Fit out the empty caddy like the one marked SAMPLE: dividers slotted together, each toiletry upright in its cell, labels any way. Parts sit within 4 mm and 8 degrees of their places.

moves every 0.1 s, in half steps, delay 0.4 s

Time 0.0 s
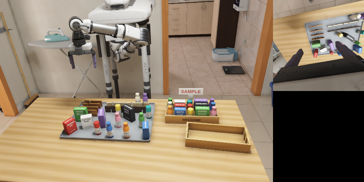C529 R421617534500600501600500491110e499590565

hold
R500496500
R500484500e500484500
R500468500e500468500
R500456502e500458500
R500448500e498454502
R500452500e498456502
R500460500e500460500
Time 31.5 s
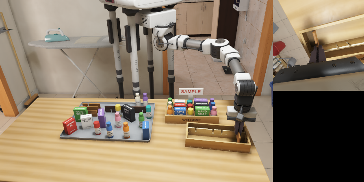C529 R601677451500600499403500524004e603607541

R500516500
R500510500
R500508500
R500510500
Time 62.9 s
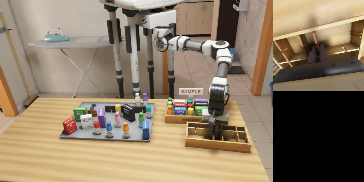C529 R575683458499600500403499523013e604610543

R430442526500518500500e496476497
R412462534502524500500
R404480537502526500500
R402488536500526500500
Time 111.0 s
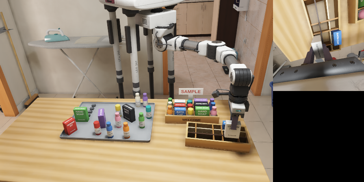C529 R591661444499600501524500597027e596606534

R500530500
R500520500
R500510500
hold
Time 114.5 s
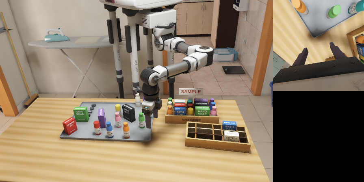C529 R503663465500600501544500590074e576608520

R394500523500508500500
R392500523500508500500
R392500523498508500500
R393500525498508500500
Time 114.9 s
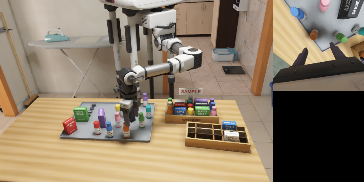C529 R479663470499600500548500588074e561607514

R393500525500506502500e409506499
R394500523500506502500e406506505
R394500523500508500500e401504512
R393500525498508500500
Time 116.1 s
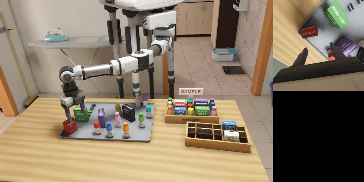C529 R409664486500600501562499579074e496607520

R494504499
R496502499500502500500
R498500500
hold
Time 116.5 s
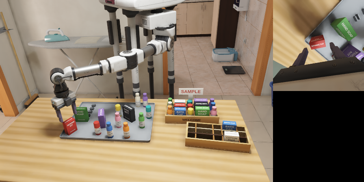C529 R400666489500600500564500577074e480609529

hold
R500520500
R498542500
R498546500
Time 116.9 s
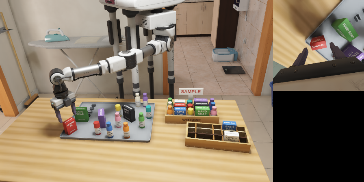C529 R399667489500600500564500577074e479609530

R500534500
R500518498
hold
R500500500
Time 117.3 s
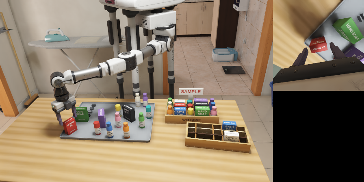C529 R399672489500600500564500577074e479611530

R500500502500502500474
hold
hold
hold
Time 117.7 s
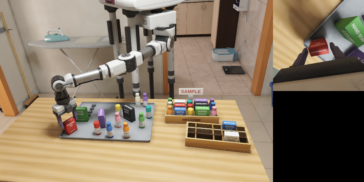C529 R399676489500600500564500577074e478613531

hold
hold
hold
hold
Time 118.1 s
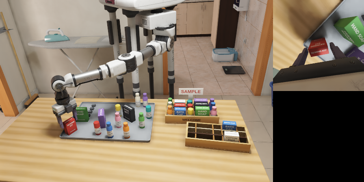C529 R399676489500600500565500576067e479613530

R500472500
R504442499500498500490
R519418497500494502500
R535412495500490500500
R560422488500482500500
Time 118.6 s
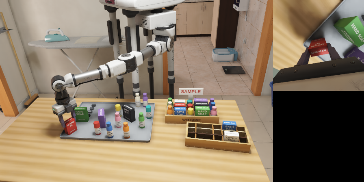C529 R399675489500600500565500576056e479613530

R583442486502474500500
R600464482502470500500
R604480483502470500500
R606490483502468498500
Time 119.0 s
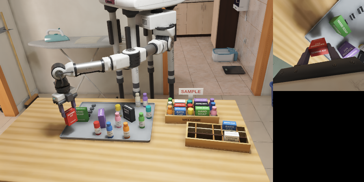C529 R404657488500600499560501580055e485605526

R608496483502468498500
R608500481502468500500
R608502481502468500500e605506489
R608502481500468498500e596510494
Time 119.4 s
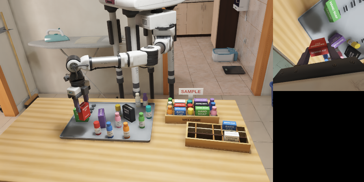C529 R425650484499600499541501591055e507601516

R608502481500468498500e597502502
R606502481502468500500e594498507
R606500481502468500500e593502513
R606500481500468500500e589506517
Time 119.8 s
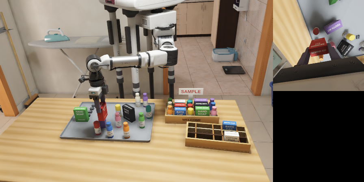C529 R449650480500600500518500598055e530600511

R606500483500468498500e586502522
R608500483502468498500
R608500481500468500500
R606500481500468500500
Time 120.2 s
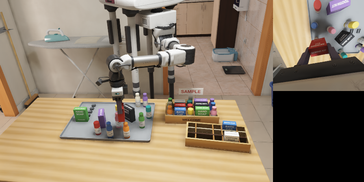C529 R472650475500600500493500600055e551601512

R606500481500468500500
R606500481500468500500
R608500481500470498500
R608500481500470498500
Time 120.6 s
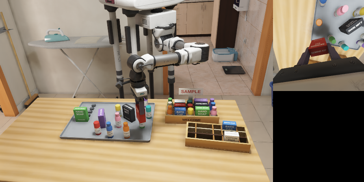C529 R496650471500600500469500595055e570601518

R606500481500468500500
R606500481500468500500
R606500483500468500500
R606500483500468500500
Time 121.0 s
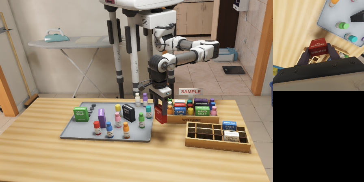C529 R519650467500600500448500585055e584601525

R608500481500468500500e532508529
R608500481500468498500
R606500483500468498500
R606500483500468500500
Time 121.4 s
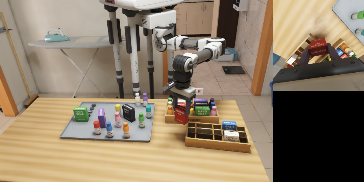C529 R542650463500600500428500570055e595601534

R606502481500468500500
R608506481500470498500
R602508482500472498500
R577510487498476500500
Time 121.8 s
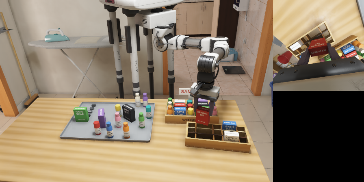C529 R565650459500600501414499550055e601602540

R548514493498484500500
R525512496
R512506498500496498500
R506502499
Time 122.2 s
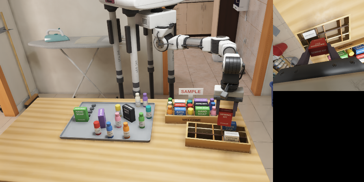C529 R588652454499600501405499530055e604602542

R502500500500500500500
hold
hold
hold
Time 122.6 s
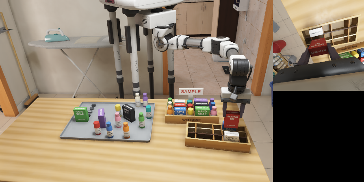C529 R593654454500600501403500524055e604603542

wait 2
R500520498
R500542498500500502500
R500552498
R502550498
R500546500
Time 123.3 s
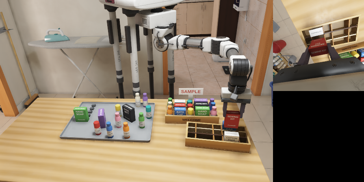C529 R593654454500600500403500524055e604603543

R500540500
R500538500
R500536500
R500528500
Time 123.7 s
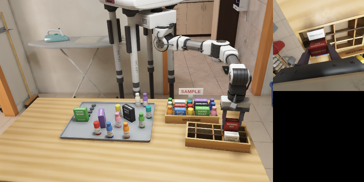C529 R593665453499600501403499524055e604608542

R500520500
R500510500
hold
R500502500
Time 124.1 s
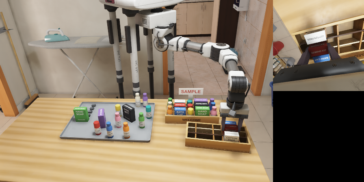C529 R593673453499600501403499524055e604612543

hold
hold
R500502500500500500510
R500502500502500500508
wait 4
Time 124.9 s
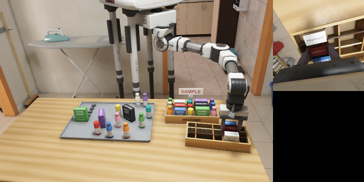C529 R593675453499600500403499524055e604614543

R500500500
hold
hold
R500472500
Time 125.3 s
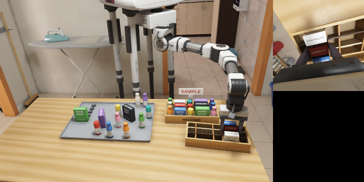C529 R593675453499600501403499524063e604614542

R493446503498502500500
R463442519498512500500
R428454534500522500483
R409472541502526500500e510492514
R405486545502528500500e507500509
R401494544500530500500e503500505
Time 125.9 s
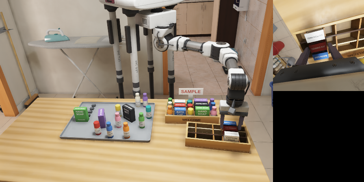C529 R592668454499600500403499526063e605611543

R400496546500530500500e502502502
R400498548502530502500
R400502546502530502500
R400502546502530500500
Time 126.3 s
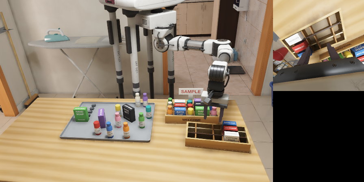C529 R572662463500600500411500545048e607608546

R400500546502530500500
R400498546500530500500
R400500546500530500500
R402500547500528502500
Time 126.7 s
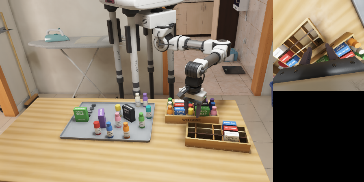C529 R551662474500600500423500564046e606608545

R403500545502528502500
R401498544502530500500
R400500546500530500500e452502457
R402500549500530502500e444508456
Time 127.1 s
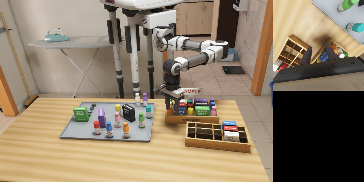C529 R529662484501600500440500580046e601608539

R402500547500530502500
R401500544500530500500
R400500546500528500500
R402498547500528500500
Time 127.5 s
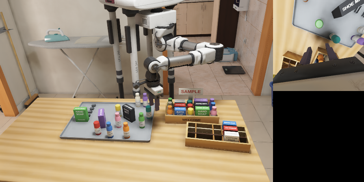C529 R508662494500600500459500591046e592607530

R402500547500530502500
R402504547500530502500
R407508543500528500500
R429512532500522500500
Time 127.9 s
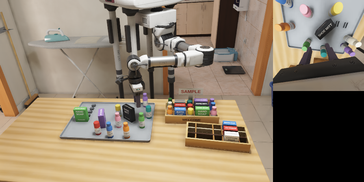C529 R486661505501600500480500598046e577607521

R454514522500514502500
R476510511500506502500
R489506505500502500500
R495502503500502500500
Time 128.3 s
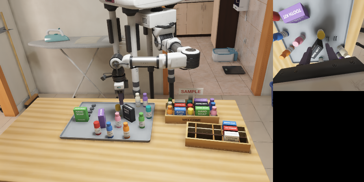C529 R466663515501600500502500600046e558606513

R498500502
hold
hold
hold
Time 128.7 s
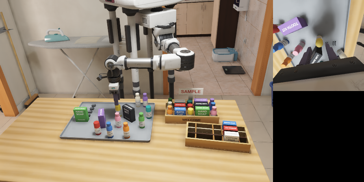C529 R461665517500600500507500600046e551607512

R500516502
R499532504
R500540502
R500540500
R500534500
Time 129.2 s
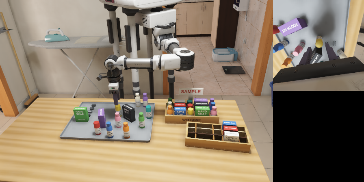C529 R461665517500600500507500600046e551607512

R500524500
R502512500
R500504500
R500500500
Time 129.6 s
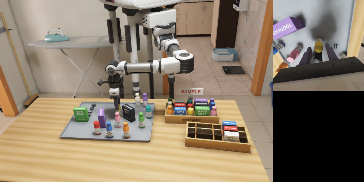C529 R461673517500600500507500600046e551611512

R500500500500500500474
hold
hold
hold
hold
